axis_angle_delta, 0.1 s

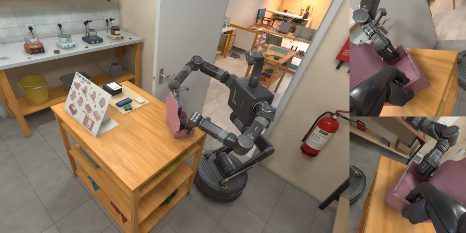R 519 -120 900, 0 0 -100, 0 100 0, 9, tips 16 32 125, 21 56 125, 4 55 125, -13 55 123, -27 56 109. L 515 86 899, 0 0 -100, 0 100 0, 9, tips 16 -34 125, 21 -58 126, 4 -58 125, -13 -58 121, -27 -57 109. Base. Camera 1000 1013 1807, -30 -74 -60, -95 30 11

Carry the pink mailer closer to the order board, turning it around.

right position: 0.0 0.0 0.0; rotation: 0.34 -0.08 -0.94 0.1; gripper: 1.6; thumb: 0.0 -0.5 0.0; index: 0.0 0.6 0.0; middle: 0.0 0.6 0.0; ring: 0.1 0.7 0.0; little: 0.0 0.6 0.0
left position: 0.0 0.0 0.0; rotation: -0.34 -0.10 0.93 0.1; gripper: 1.6; thumb: 0.0 0.5 0.0; index: 0.0 -0.6 0.0; middle: 0.0 -0.6 0.0; ring: 0.0 -0.6 0.0; little: -0.1 -0.7 0.0
base: 0.0 0.0 0.0
